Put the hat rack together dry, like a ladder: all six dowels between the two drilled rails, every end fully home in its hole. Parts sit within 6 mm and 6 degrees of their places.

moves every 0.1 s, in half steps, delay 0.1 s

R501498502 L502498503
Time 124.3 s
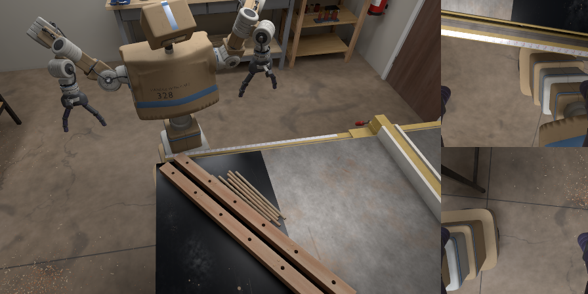C549 R358694450506596474402500479126t500426646i500574647e322628515 L534672477500600500406500466126t500575646i500426647e527611531

R499492503e497496495 L500492504
R500478504e491488489 L499478503e495478503
R500460504e487474487 L499462503e493462504
R500448504e491462487 L500450504e491454501
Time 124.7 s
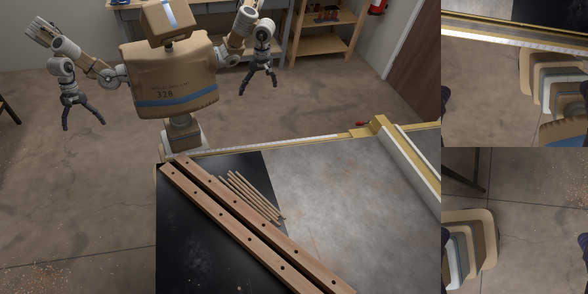C549 R358692450506596474402500479126t500426646i500574647e321627515 L534670477500600500406500466126t500575646i500426647e526609532

R501444502e494458487 L502444503e490454495
R501448502e494458487 L501448502e493456493
R501460502e491462487 L501460502e506458498
R501476502e491476487 L501478502e510472501
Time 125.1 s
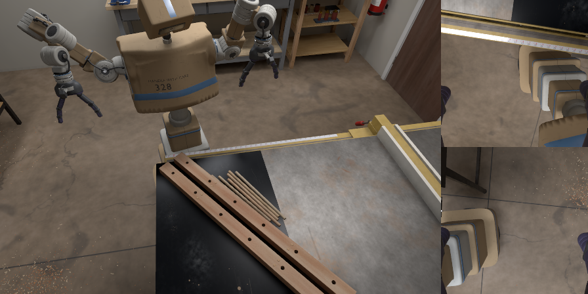C549 R358680450506596474402500479126t500426646i500574647e319618512 L533658477500600500406500466126t500575646i500426647e524599532

Re495492489
hold
hold
hold
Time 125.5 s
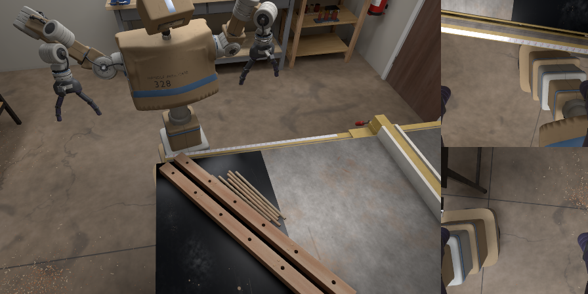C549 R358679450506597475402500479126t500426646i500574647e318616511 L533657476500600501406500466126t500575646i500426647e526596532

R502496503
L502500503
L500508500501498502500
L497522495504496502500
L494540490506494501500
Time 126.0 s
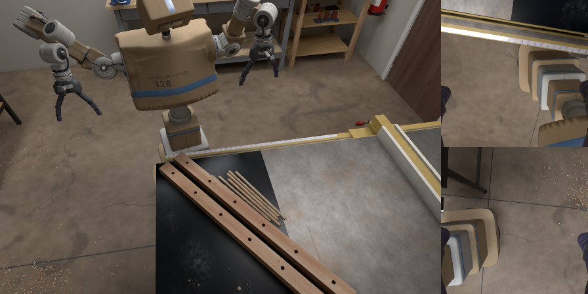C549 R358679450506597474402500479126t500426646i500574647e318616511 L533658476500600501406500466126t500575646i500426647e526596531

L490554485507490503500
L483568480508486505500
L477580479507484507500e551546453
L469588477504480509500e562560453
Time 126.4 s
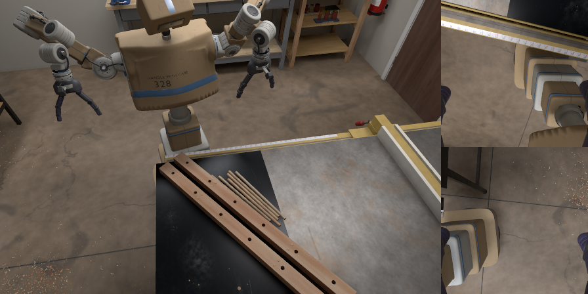C549 R358679450506597474402500479126t500426646i500574647e318616511 L530671472497600507409500458126t500575646i500426647e532601525

L463590476501474513500e566570455
L456592476498466515500e568580458
L452586476496460519500e570590465
L448582474493450523500e573602472
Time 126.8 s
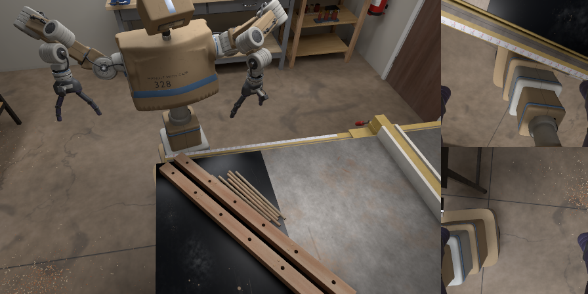C549 R358679450506597474402500479126t500426646i500574647e318616511 L521691466487599507420493440126t500575646i500426647e545615516

L450570470492438529500e571608485
L456556469490428533500e568616499
L471542466492420536500e564616514
L489530464493412538500e559614529
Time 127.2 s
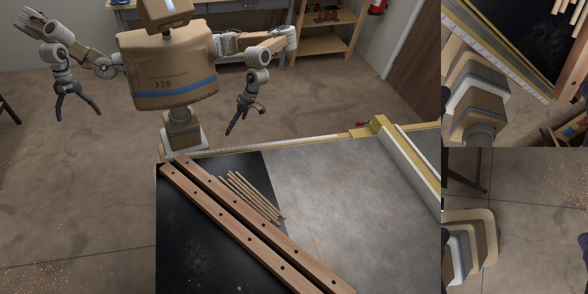C549 R358679450506597475402500479126t500426646i500574647e318616511 L511705459467594491458477412126t500575646i500426647e560637512

L508520464495406541500e550610541
L531512466496402543500e545604555
L550502470497404540500e535582558
L568498476498406537500e529570567
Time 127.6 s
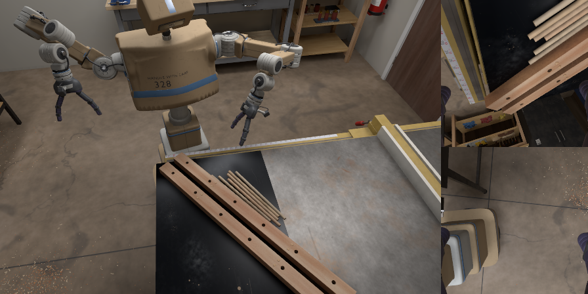C549 R358678450506597474402500479126t500426646i500574647e318616511 L514709450458582461530472409126t500575646i500426647e570659520

L577496484498410537500e523562569
L583494492496416534500e517546563
L585492500495422529500e514536562
L580492506493432526500e508528554
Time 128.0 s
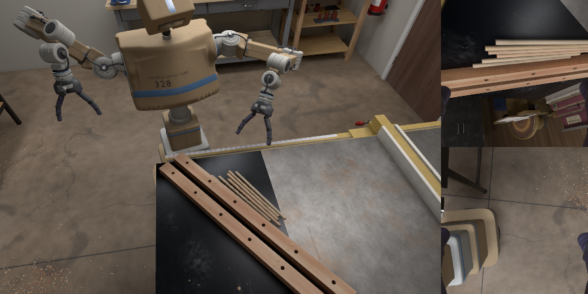C549 R358679450506597475402500479126t500426646i500574647e318616511 L531708447472572436584486447126t500575646i500426647e575672534

L569490508492444522500e506518546
L559490510494454516500e505512537
L547490510496466512500e503506527
L529492508495478508500e500504514
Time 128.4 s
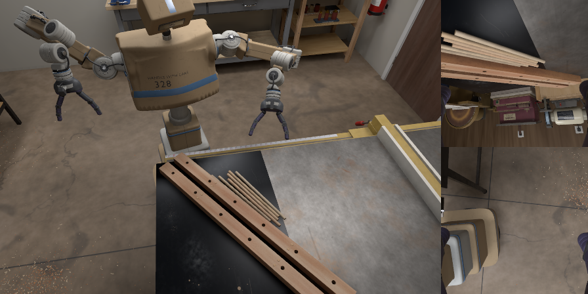C549 R358678450506597474402500479126t500426646i500574647e318616511 L545706448488566426598497481126t500575646i500426647e577676544

L513494506498488504500
hold
hold
L498498501
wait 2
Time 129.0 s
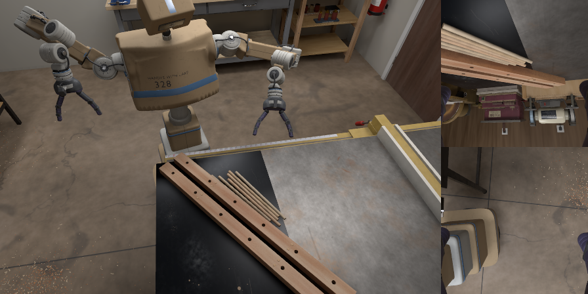C549 R358678450506597474402500479126t500426646i500574647e318616511 L549706448493565424600500491126t500575646i500426647e577676546

hold
L498494504
hold
hold
hold
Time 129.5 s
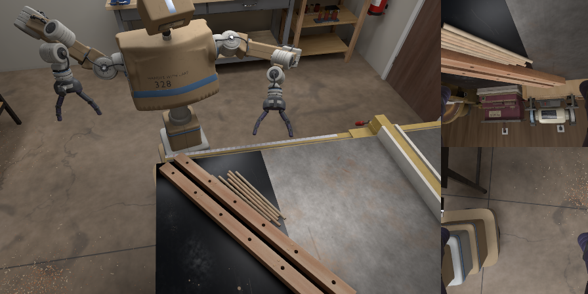C549 R358678450506597474402500479126t500426646i500574647e318616511 L549705449493565424600500491126t500575646i500426647e577676546

B500503502
B501511510
B503524521
B504538532
B505550542
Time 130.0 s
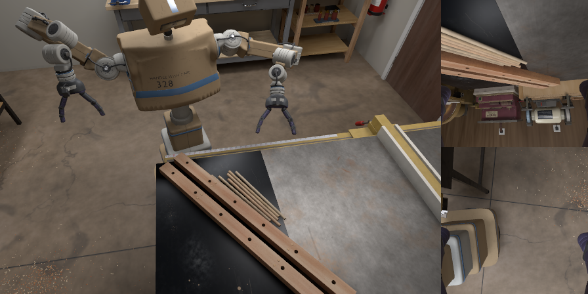C549 R364679449507596475403501476126t500426646i500574647e323616508 L555705453496565424600500494126t500575646i500426647e581676551

B505558549
B505562552
B505563553
B505561552
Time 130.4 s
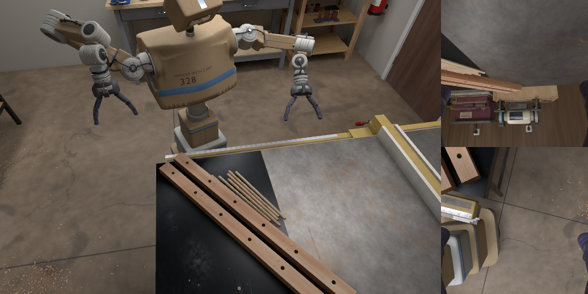C549 R400678446510597476407500463126t500426646i500574647e350616500 L589705476505565424600500507126t500575646i500426647e600676577

B505554546
B504547540
B503535529
B502520517
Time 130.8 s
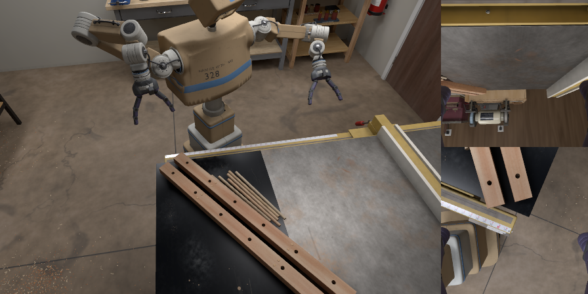C549 R432678448513597477412500452126t500426646i500574647e378616495 L615705501515564425598500519126t500575646i500426647e615676605

hold
hold
hold
hold
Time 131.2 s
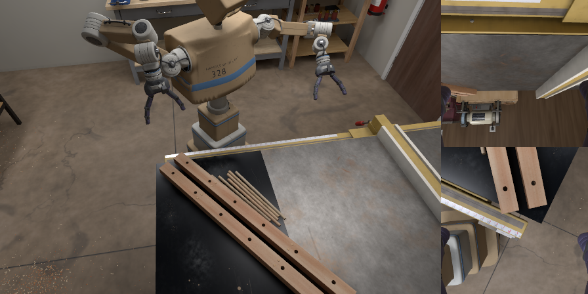C549 R442679449514597478415500448126t500426646i500574647e384616494 L623705510518564426597500524126t500575646i500426647e618676611

hold
hold
hold
hold
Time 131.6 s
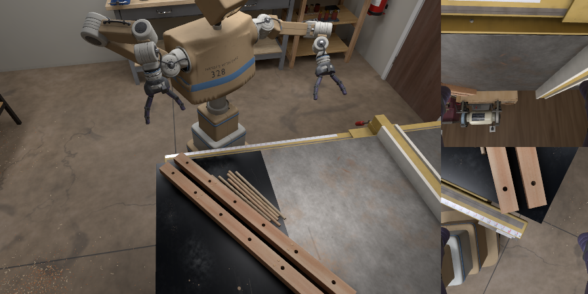C549 R442678450514597478415500448126t500426646i500574647e384616494 L623705510518565426597500524126t500575646i500426647e618676612

R501496497500506496500t500509500i500491500
R504492495502514492500t500512500i500488500
R509490487504526483500t500511500i500489500
R513486480505536478500t500508499i500490499
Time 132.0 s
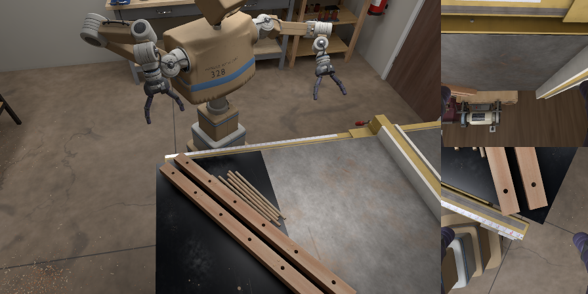C549 R443678449515596477412503452116t500433647i500566647e384616494 L623705510518565426597500524126t500575646i500426647e618676612

R516484473505546471500t500506500i500489500
R519480471507554467500t500506500i500489500
R520480468511556465500t500506500i500488500
R519480466512556464500t500507500i500489500
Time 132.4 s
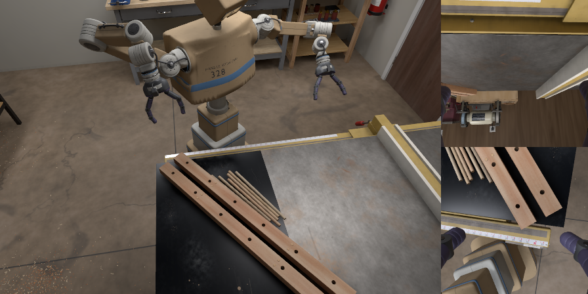C549 R446675444525594476405520477097t500442646i500555647e382620491 L623705510518565426597500524126t500575646i500426647e618676612

R518482465514554463500t500507500i500490500
R515482464515554464500t500508500i500495500
R515482464518554465500t500508500i500496500
R514482467520552464500t500508500
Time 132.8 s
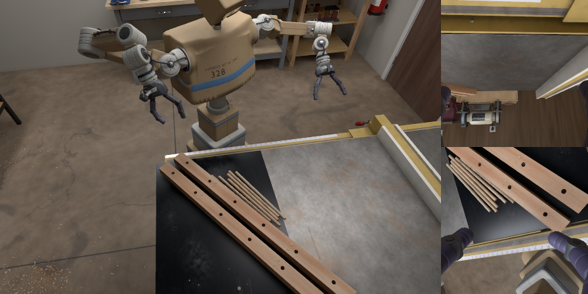C549 R451671436540587472415547523074t500451646i500542647e379626486 L623705510518565426597500524126t500575646i500426647e618676612

R512482466521552463500t500499500i500493499
R511482465524552463500t500512499i500476496
R510484463525550465500t500505499i500494499
R510486463525550465500t500503500i500506501
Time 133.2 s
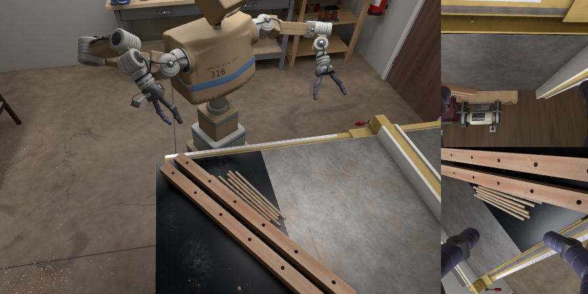C549 R454668428551580468445559559059t500457646i500533646e378631482 L623705510518565426597500524126t500575646i500426647e618676612

R508486464527548464500
R508486464528548463500
R507488462531546463500t500499500
R507490462531546463500
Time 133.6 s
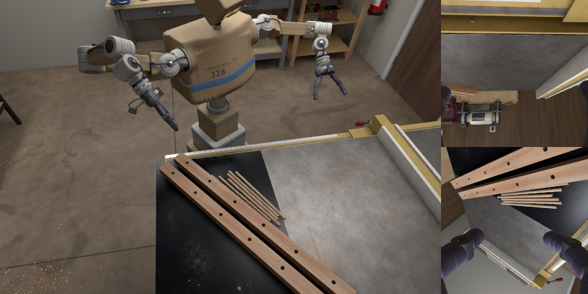C549 R457665419559573464486553584061t500461646i500538647e377637477 L623705510518565426597500524126t500575646i500426647e618676612

R506490461531546463500
R505492463534544464500
R506494461536544463500
R506496461536542463500
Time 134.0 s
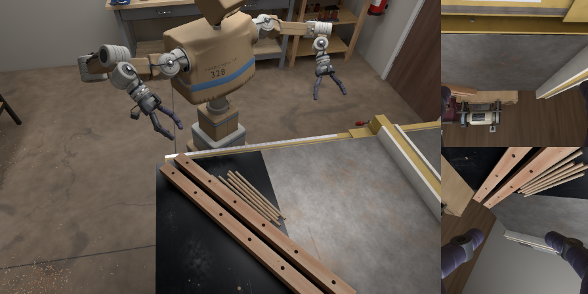C549 R458663411565565461527529592062t500460646i500539647e378643472 L623705510518565426597500524126t500575646i500426647e618676612

R505498459537542462500
R504500462536540463500
R506502461537540462500
R506502461538540464500
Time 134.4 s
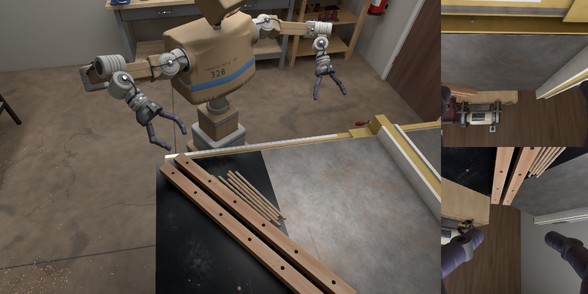C549 R460663401569558457557493582062t500460646i500539647e380649467 L623705510518565426597500524126t500575646i500426647e618676612

R505506459541540464500
R506508458541538464500
R507510460540538462500
R508514461541538464500
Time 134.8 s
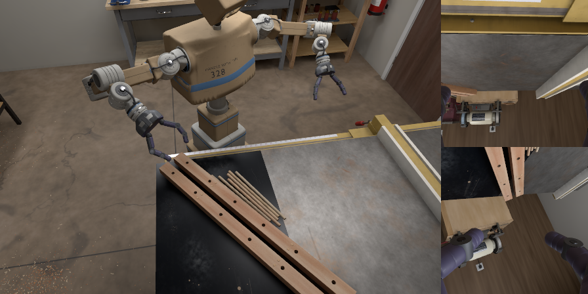C549 R461665392572552454569455556062t500460646i500539647e383655461 L623705510518565426597500524126t500575646i500426647e618676612

R508516461543536463500e518532476
R512522459543536463500e520532475
R513524461542536466500e523530476
R516524461544536465500e529532472
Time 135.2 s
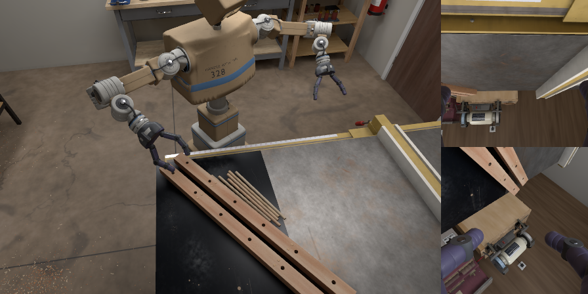C549 R463669383572548451563425519062t500460646i500539647e386661457 L623705510518565426597500524126t500575646i500426647e618676612

R518528462544536465500
R520532461545536466500
R521536463545536466500
R525540465545534466500
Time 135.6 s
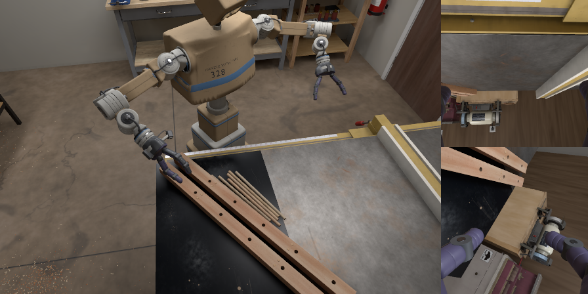C549 R467675375571547448545412482062t500460646i500539647e393668451 L623705510518565426597500524126t500575646i500426647e618676612

R529546467546536468500
R533548470547536470500
R538550471548538471500
R543554475547536473500
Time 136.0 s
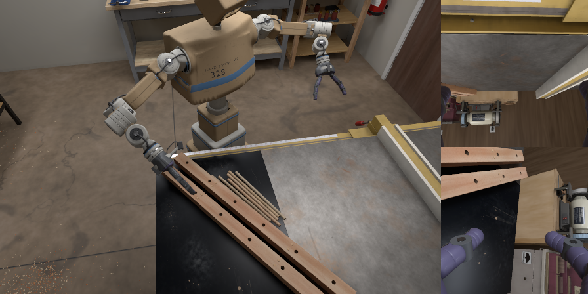C549 R473686366569549446510420441062t500460646i500539647e402674446 L623705510518565426597500524126t500575646i500426647e618676612

R548560479548538474500
R550564482549540476500
R558568487548540479500
R565572494548542479500
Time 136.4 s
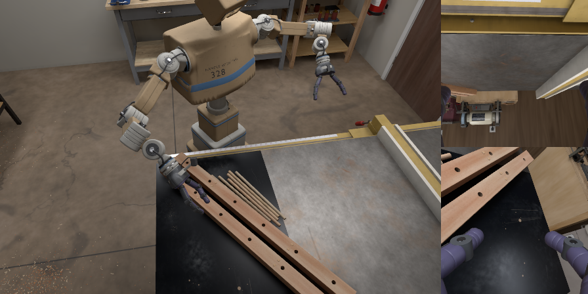C549 R483699361564555447478447418062t500460646i500539647e414680441 L623705510518565426597500524126t500575646i500426647e618676612

R568574502546544482500
R570576510548544486500
R566568514541540490500
R560558516536534493500
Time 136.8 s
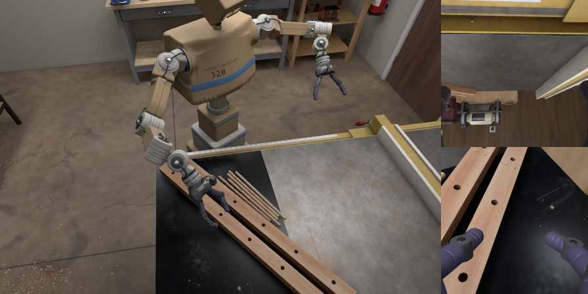C549 R495713360557564449451477416062t500460646i500539647e430684439 L623705510518565426597500524126t500575646i500426647e618676612

R543542515525526498500
R526524512515516497500
R510510508506508498500
hold
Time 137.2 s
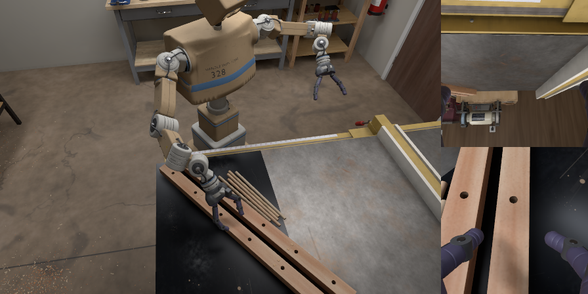C549 R506725362549574453432498426062t500460646i500539647e441686439 L623705510518565426597500524126t500575646i500426647e618676612

hold
hold
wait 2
R498494504
R497494507
